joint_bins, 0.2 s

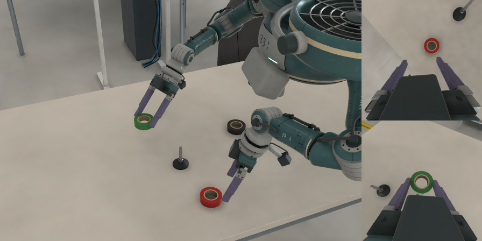R joints 2 52 -24 109 40 -41 10, 398 -230 103, 65 27 -71, 39 -92 1, 59. L joints 64 53 -95 129 48 -67 47, 289 129 114, 25 -18 -95, -58 -82 0, 80. Torso joints 574. Camera 700 817 918, -30 -74 -60, -93 37 0

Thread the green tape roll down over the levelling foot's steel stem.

127 129 118 147 129 125 119 158 128 128 128 128 128 128 128 255 128
